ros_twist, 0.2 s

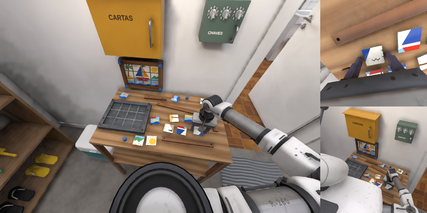R 600 -214 22, 1 1 -100, 24 97 1, 66. Base. Camera 248 1 631, 65 1 -76, 2 -100 0

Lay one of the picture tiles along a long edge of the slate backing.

twist: {linear: {x: 0.002, y: -0.001, z: -0.017}, angular: {x: 0.00, y: 0.00, z: 0.00}}
gripper: {position: 0.066}
cmd_vel: {linear: {x: 0.000, y: 0.000}, angular: {z: 0.00}}
